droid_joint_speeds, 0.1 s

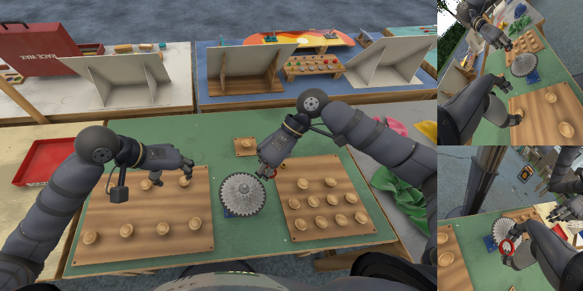R joints 43 50 -52 108 98 -89 -78, 387 -184 193, 1 -1 -100, -59 81 -1, 35, tips 14 22 124, 24 72 125, 6 72 125, -10 43 56, -22 42 51. L joints 18 33 -27 132 -120 89 161, 367 99 224, 0 0 -100, -28 96 0, 60, tips 15 -9 124, 24 -84 125, 6 -84 125, -10 -41 66, -21 -39 60. Torso joints 849. Base. Head -5 55. Camera 122 -6 720, 57 -5 -82, -8 -100 0

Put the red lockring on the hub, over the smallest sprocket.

[0.18, -0.42, -0.19, 0.16, -0.06, -0.26, 0.11, 0.79, 0.000, 0.000, 0.000, 0.000, 0.000, 0.000, 0.000, 0.000, 0.000, 0.000, 0.000, 0.000, 0.000, 0.000, 0.000, 0.00, 0.00, 0.00, 0.01, -0.01, 0.00, 0.01, 0.37, 0.000, 0.000, 0.000, 0.000, 0.000, 0.000, 0.000, 0.000, 0.000, 0.000, 0.000, 0.000, 0.000, 0.000, 0.000, 0.000, 0.000, 0.000, 0.00, 0.00, 0.00]
